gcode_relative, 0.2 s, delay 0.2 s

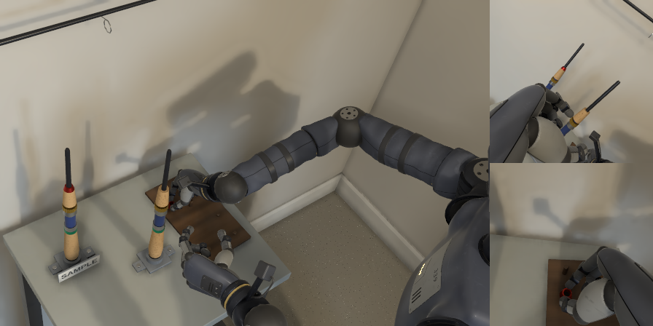R 687 -119 24, 30 25 -92, 64 -77 -1, 4, tips 15 32 124, 16 59 126, 6 44 68, -10 40 61, -21 40 55. L 530 115 309, 37 -89 -25, -92 -38 0, 27, tips 15 -17 124, 15 -76 125, 6 -44 74, -10 -41 66, -22 -39 60. Camera 365 773 1303, 13 -65 -75, -90 -39 18

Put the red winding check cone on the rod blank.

T1 G91 G1 X0.1 Y-0.7 Z7.7 A0.0 B0.0 C0.0 S0.0
T2 G91 G1 X0.0 Y0.0 Z0.0 A0.0 B0.0 C0.0 S27.3
